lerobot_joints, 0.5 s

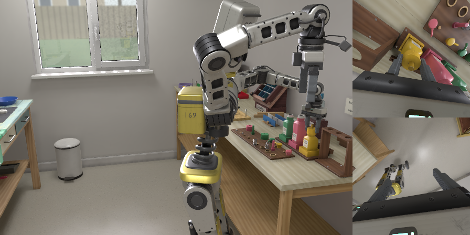R joints 8 137 17 96 141 -105 17, 301 -354 1331, 0 0 -100, 0 -100 0, 110. L joints 99 58 -108 84 -84 80 70, 490 359 994, 0 0 -100, -70 71 0, 44. Torso joints 474. Base. Camera 105 -1325 1534, -18 94 -28, 98 18 -1
{"right_j1.pos": 8.5, "right_j2.pos": 136.7, "right_j3.pos": 17.0, "right_j4.pos": 95.9, "right_j5.pos": 141.2, "right_j6.pos": -105.3, "right_j7.pos": 17.1, "right_grip.pos": 100, "left_j1.pos": 99.3, "left_j2.pos": 57.6, "left_j3.pos": -108.3, "left_j4.pos": 84.2, "left_j5.pos": -84.0, "left_j6.pos": 80.1, "left_j7.pos": 69.8, "left_grip.pos": 40, "t1.pos": 473.5, "forward.pos": 0.0, "left.pos": 0.0, "turn_left.pos": 0.0}

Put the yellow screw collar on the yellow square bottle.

{"right_j1.pos": 8.4, "right_j2.pos": 136.7, "right_j3.pos": 17.0, "right_j4.pos": 95.9, "right_j5.pos": 141.1, "right_j6.pos": -105.2, "right_j7.pos": 17.1, "right_grip.pos": 100, "left_j1.pos": 98.3, "left_j2.pos": 57.6, "left_j3.pos": -107.4, "left_j4.pos": 84.1, "left_j5.pos": -84.4, "left_j6.pos": 80.1, "left_j7.pos": 5.6, "left_grip.pos": 37, "t1.pos": 473.9, "forward.pos": 0.0, "left.pos": 0.0, "turn_left.pos": 0.0}
